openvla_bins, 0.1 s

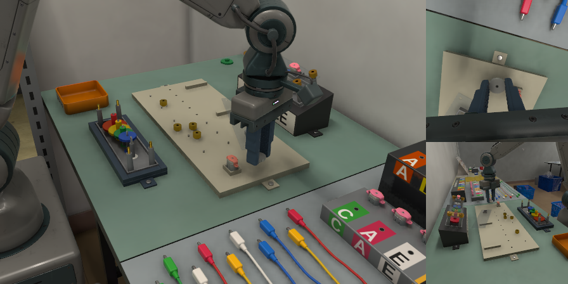R 79 19 740, -1 85 53, -66 39 -64, 24. Camera 1275, 1 -85 -53

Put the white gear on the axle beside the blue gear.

118 119 124 128 130 129 0
